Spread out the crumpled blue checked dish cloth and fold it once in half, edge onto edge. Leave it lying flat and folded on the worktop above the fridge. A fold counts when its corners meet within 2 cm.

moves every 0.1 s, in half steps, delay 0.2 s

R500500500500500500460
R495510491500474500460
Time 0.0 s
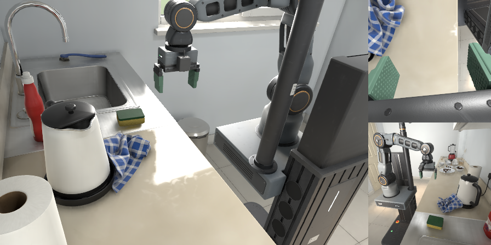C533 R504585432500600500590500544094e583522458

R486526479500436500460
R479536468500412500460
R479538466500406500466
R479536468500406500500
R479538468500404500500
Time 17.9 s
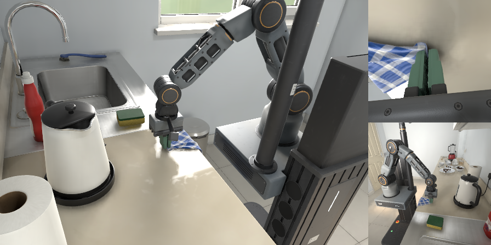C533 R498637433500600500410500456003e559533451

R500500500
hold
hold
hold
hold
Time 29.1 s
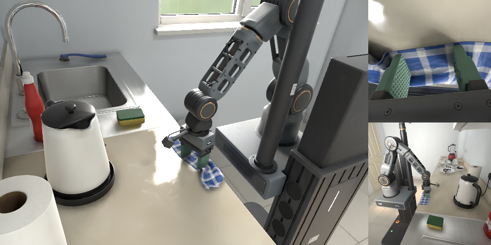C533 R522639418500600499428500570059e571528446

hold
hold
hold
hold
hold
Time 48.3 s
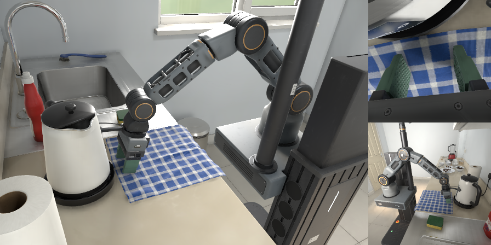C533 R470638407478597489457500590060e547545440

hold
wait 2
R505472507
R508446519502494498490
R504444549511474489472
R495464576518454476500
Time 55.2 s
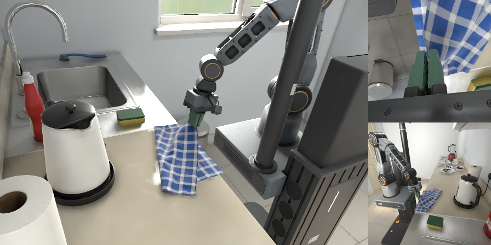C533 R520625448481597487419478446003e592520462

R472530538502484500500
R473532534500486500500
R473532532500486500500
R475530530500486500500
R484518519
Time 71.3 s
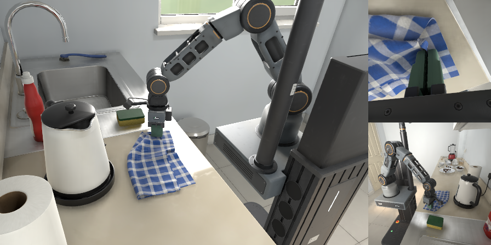C533 R490638447501600500499500600002e555535456

R493464493
R493466493
R496480496
hold
hold
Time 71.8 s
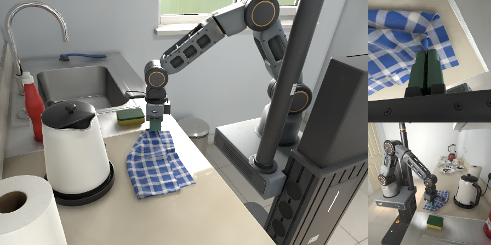C533 R488630445501600500499500600002e557533456

hold
R483474488498500502500
R466446475493500505500
R459432466493500505500
R459436468493500505500
R457442468491500505500
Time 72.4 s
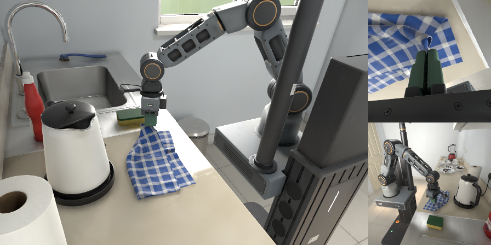C533 R484623442498600497499503600002e558533456

R456450472491500505500
R456462474491500505500
R454476476489500505500
R450488479489500505500
R450498481489500505500
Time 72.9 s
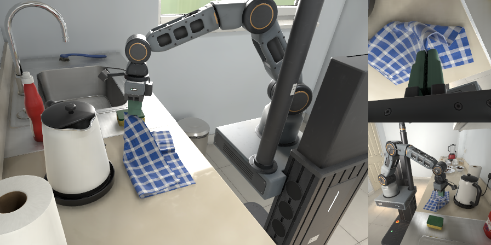C533 R472609434494599490498510599002e555535454

R450500481489500507500
R450500481489500507500
R450498481489500507500
R450498481489500507500
R452498481491500507500
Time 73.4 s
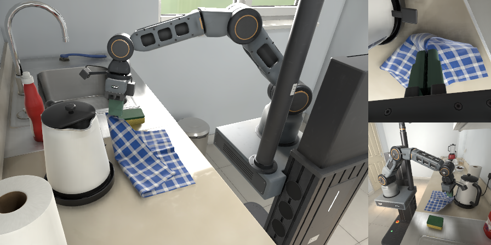C533 R459608428489597480497520598002e546542453

R453500484491500505500
R471500489494500503500
hold
hold
hold
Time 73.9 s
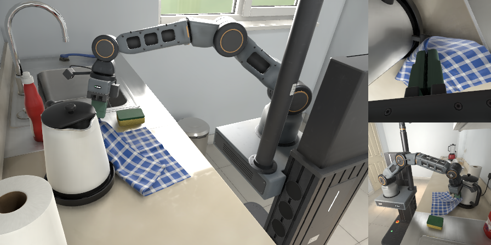C533 R448608425485595473496526596002e538551452

hold
R500500500
hold
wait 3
R534504497508492499500
R569510496516482496500
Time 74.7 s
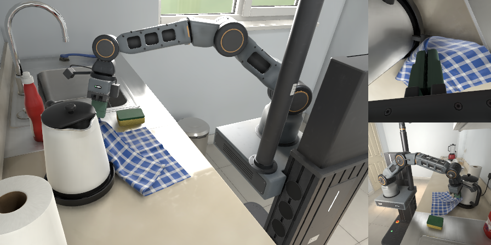C533 R448608425485595473496526596002e538551452

R582512502518476496500
R575518511519478494500
R566526528521484490500
R558530542521488490500
R548532551519490490500
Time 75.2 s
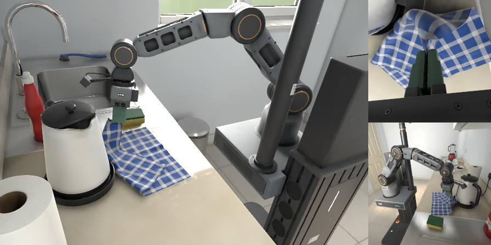C533 R465612426492599486481513597002e548541451

R537534554517492490500
R529534551513500493500
R522534548506506497500
R516532546500508500500
R510532545500508500500
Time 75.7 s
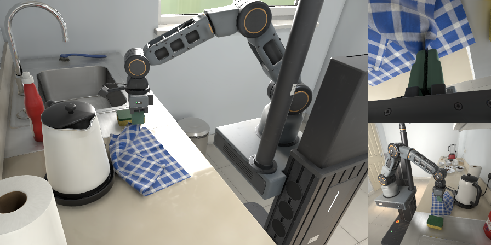C533 R476621439500600500477500597002e552538453

R508532545500510500500
R508530541500510500500
R506518527
hold
hold
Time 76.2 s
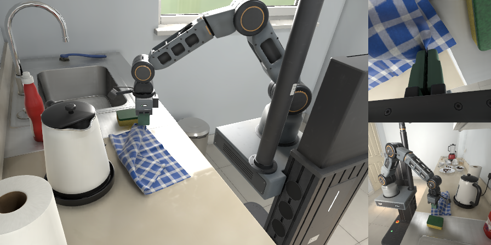C533 R478629451500600500485500599002e551537458

hold
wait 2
R499506508500512500500
R501514516500524500500
R500516520500528500500
R498516520500528500500
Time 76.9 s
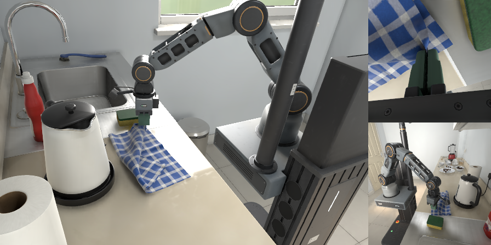C533 R478630452500600500491500600002e551538458

R497518516502524500500
R497518512502520500500
R499518510500516500500
R499516508500514500500
R500512504
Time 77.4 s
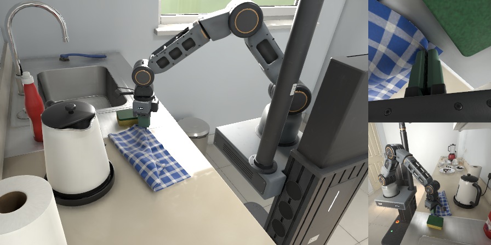C533 R478635456500600500513500599002e549539460

hold
R500500500
hold
R500500500500500500511
hold
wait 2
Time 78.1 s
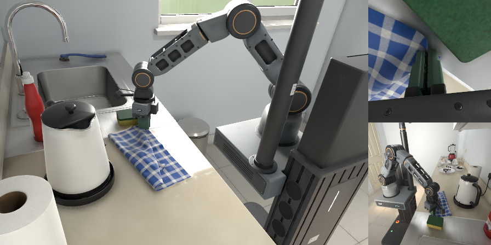C533 R478637457500600500518500598002e548540460

hold
hold
R502498502
R507492513
R512480521
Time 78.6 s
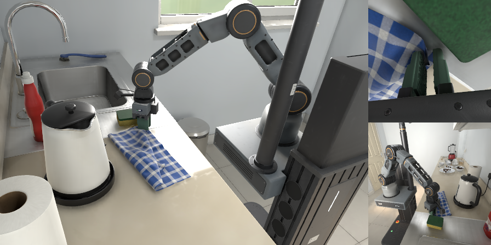C533 R478637457500600500518500598013e548540460

R511454509
R509434489500504500515
R516446455500524500500
R529474430500544500500
R536492413500556500500
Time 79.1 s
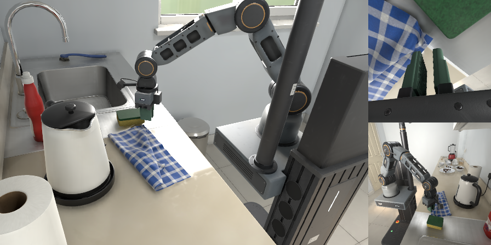C533 R480626457500600500521500598013e553536461

R539498405500560500500
R541502403500562502500
R541504403498562502500
R541508405498562500500
R539514407498562500500
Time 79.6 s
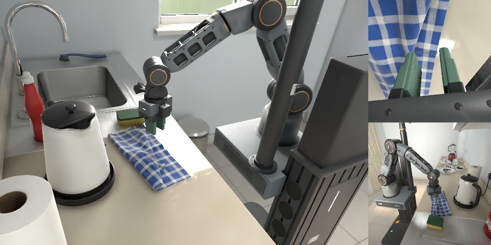C533 R490625433500600501568500574028e560532453

R538524411500558500500
R535524421500552500500
R521516452498532500500
R507506485498512500500
R500500500
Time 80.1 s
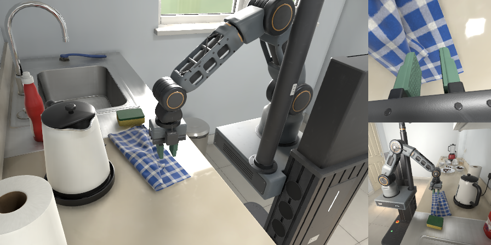C533 R500630410500600501595500531028e562533443

hold
hold
hold
R498522500
R494540497
R490536495
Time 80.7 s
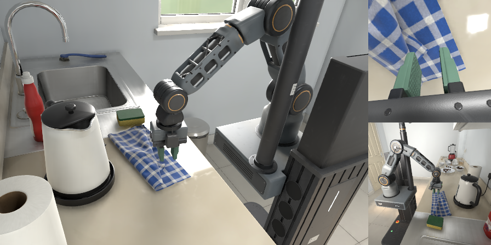C533 R500630409500600500596500529028e562533442

R488520495
R492512497
R494510499
R496506500
hold
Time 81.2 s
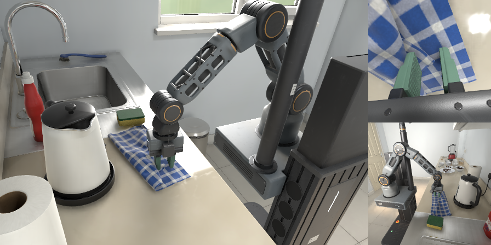C533 R498638408500600500596500529028e558537440

hold
R500500500500500500478
hold
hold
hold
hold
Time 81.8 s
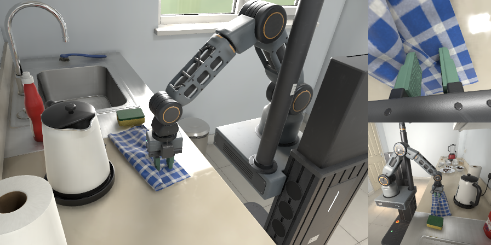C533 R498638408500600500596500529022e557537440

hold
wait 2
R502498500
R504488502
R504476502
R504472502
